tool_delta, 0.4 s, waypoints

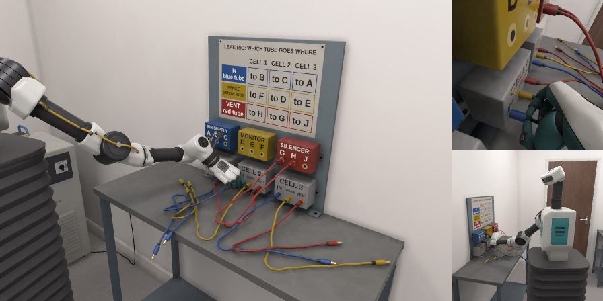R 49 589 1164, 30 88 35, 76 0 -65, 0, tips 16 36 107, 19 55 109, 7 45 63, -10 43 56, -22 42 51. Base. Camera 636, 0 36 93, 100 -1 0

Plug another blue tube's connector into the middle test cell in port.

R508496501500501499500t503510495i502490494m500500500r500500500l500500500 B500500500
